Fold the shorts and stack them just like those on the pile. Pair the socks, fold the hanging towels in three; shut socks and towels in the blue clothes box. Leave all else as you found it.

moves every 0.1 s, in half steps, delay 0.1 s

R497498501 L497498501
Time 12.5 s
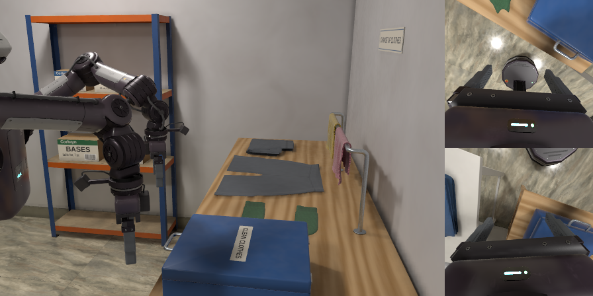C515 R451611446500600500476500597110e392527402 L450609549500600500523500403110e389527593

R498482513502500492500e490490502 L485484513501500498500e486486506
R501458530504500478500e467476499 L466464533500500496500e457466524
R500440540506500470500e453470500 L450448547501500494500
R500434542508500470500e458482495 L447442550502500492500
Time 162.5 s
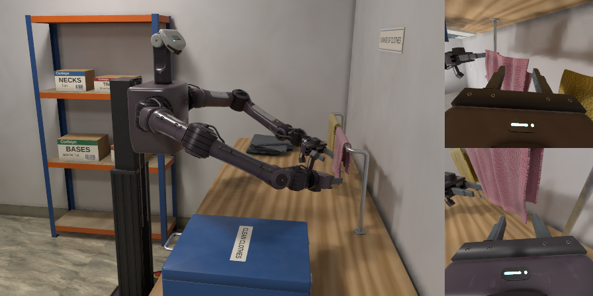C515 R603627607575521563564500423054e481578553 L614627667548521415587501549056e518577758

R518504518 L511504477
R517504519 L511504477
R518502518 L510502478
R510500512 L504500487
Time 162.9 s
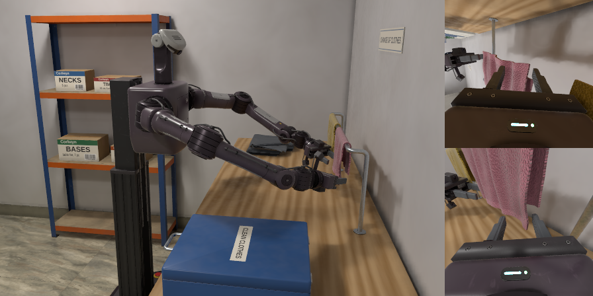C515 R608629611575521563564500423054e485580557 L617628661548521415587501549056e520579752

hold
L497498501
hold
hold
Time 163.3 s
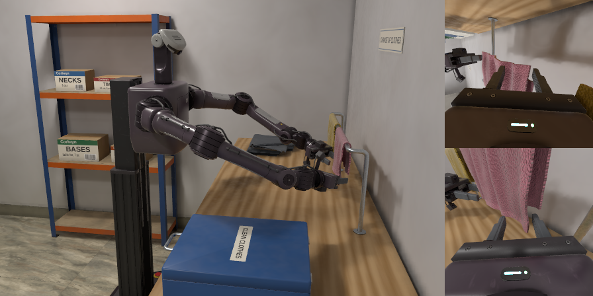C515 R609629612575521563564500423054e487581559 L618628660548521415587500549056e521579751

hold
hold
R496498500
hold
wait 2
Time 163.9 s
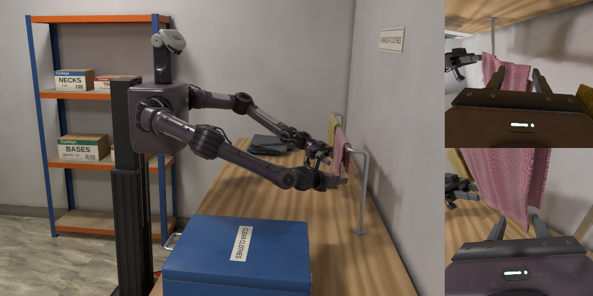C515 R609629611575521563564500423054e486581558 L618628660548521415587501549056e521580751

R498498499500500500482 L497498501500500500480
hold
hold
hold
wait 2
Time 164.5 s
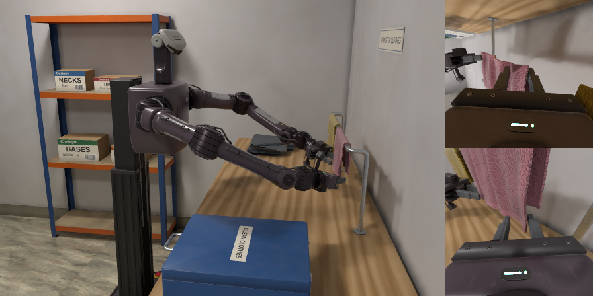C515 R609629611575521563564500423036e487581558 L618628660548521415587501549036e521580751

R497498501500500500482 L497496501500500500481
hold
hold
hold
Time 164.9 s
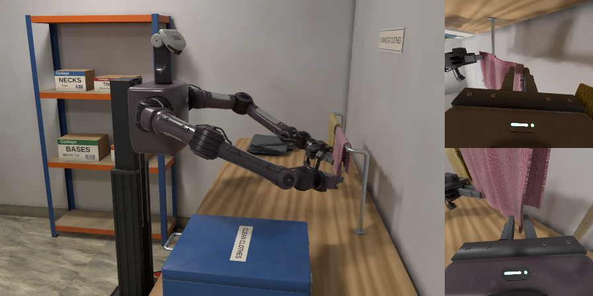C515 R609629611575521563564500423018e487581559 L618628660548521415587501549017e521579751

R496498500500500500482 L496498500501500498491
L496498500501500498491
L498498499500500500495
L498498499
